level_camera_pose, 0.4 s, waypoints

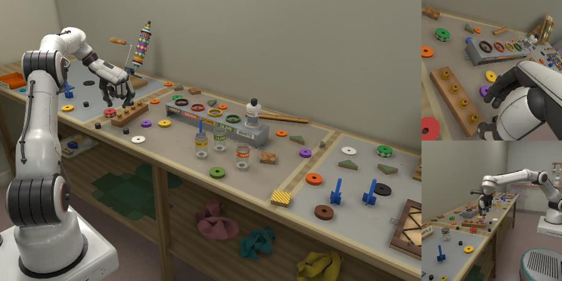R -376 614 1365, 0 100 0, 100 0 -2, 41, tips 22 30 177, 34 93 178, 9 93 178, -14 57 94, -31 56 85. Base. Camera 1518, 0 50 86, 100 -1 0
R406654591500600500600500498041t500500500i500500500m500500500r500500500l500500500 B500500500

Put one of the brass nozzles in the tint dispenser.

R405657594500600500600500491028t500508500i500497499m500497500
